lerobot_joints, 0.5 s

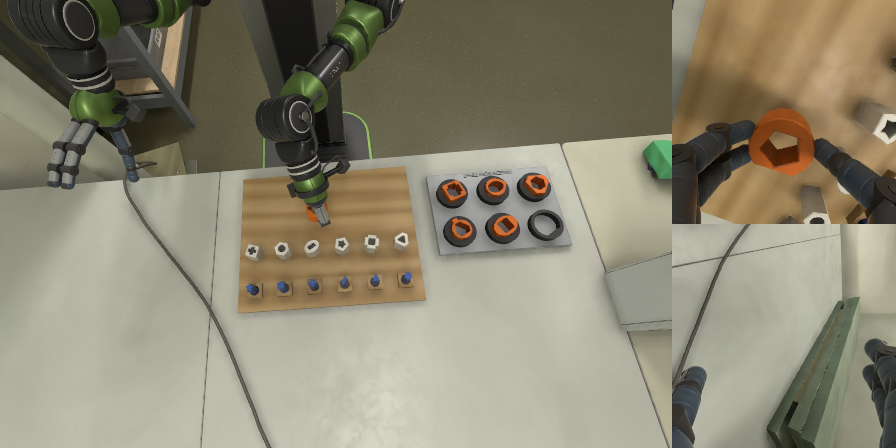R joints 14 -17 138 0 -103 0, 460 -317 255, 82 -21 -53, 51 -13 85, 126, tips 0 -75 146, 12 74 147, -12 74 147. L joints -32 1 98 -31 -75 -125, 471 37 71, -2 -1 -100, 94 35 -2, 46, tips 0 31 145, 12 -31 147, -12 -32 147. Torso joints 645. Base. Camera 771 99 742, -36 -3 -93, 7 100 -6
{"right_j1.pos": 14.2, "right_j2.pos": -17.2, "right_j3.pos": 138.5, "right_j4.pos": 0.1, "right_j5.pos": -103.0, "right_j6.pos": 0.2, "right_grip.pos": 100, "right_thumb_x.pos": 0.0, "right_thumb_y.pos": -74.9, "right_thumb_z.pos": 145.6, "right_index_x.pos": 11.5, "right_index_y.pos": 73.7, "right_index_z.pos": 146.7, "right_middle_x.pos": -11.5, "right_middle_y.pos": 73.7, "right_middle_z.pos": 146.7, "left_j1.pos": -32.2, "left_j2.pos": 0.7, "left_j3.pos": 97.9, "left_j4.pos": -31.1, "left_j5.pos": -74.7, "left_j6.pos": -125.2, "left_grip.pos": 36, "left_thumb_x.pos": 0.0, "left_thumb_y.pos": 31.0, "left_thumb_z.pos": 144.9, "left_index_x.pos": 11.5, "left_index_y.pos": -31.2, "left_index_z.pos": 146.5, "left_middle_x.pos": -11.5, "left_middle_y.pos": -32.0, "left_middle_z.pos": 146.6, "t1.pos": 644.9, "forward.pos": 0.0, "left.pos": 0.0, "turn_left.pos": 0.0}

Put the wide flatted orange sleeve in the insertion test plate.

{"right_j1.pos": 14.2, "right_j2.pos": -17.1, "right_j3.pos": 138.5, "right_j4.pos": 0.1, "right_j5.pos": -103.0, "right_j6.pos": 0.2, "right_grip.pos": 100, "right_thumb_x.pos": 0.0, "right_thumb_y.pos": -74.8, "right_thumb_z.pos": 145.6, "right_index_x.pos": 11.5, "right_index_y.pos": 73.6, "right_index_z.pos": 146.8, "right_middle_x.pos": -11.5, "right_middle_y.pos": 73.6, "right_middle_z.pos": 146.8, "left_j1.pos": -20.3, "left_j2.pos": -0.4, "left_j3.pos": 102.6, "left_j4.pos": -35.2, "left_j5.pos": -83.7, "left_j6.pos": -117.9, "left_grip.pos": 25, "left_thumb_x.pos": 0.0, "left_thumb_y.pos": 15.5, "left_thumb_z.pos": 140.9, "left_index_x.pos": 11.5, "left_index_y.pos": -17.7, "left_index_z.pos": 143.5, "left_middle_x.pos": -11.5, "left_middle_y.pos": -17.6, "left_middle_z.pos": 143.6, "t1.pos": 644.9, "forward.pos": 0.0, "left.pos": 0.0, "turn_left.pos": 0.0}
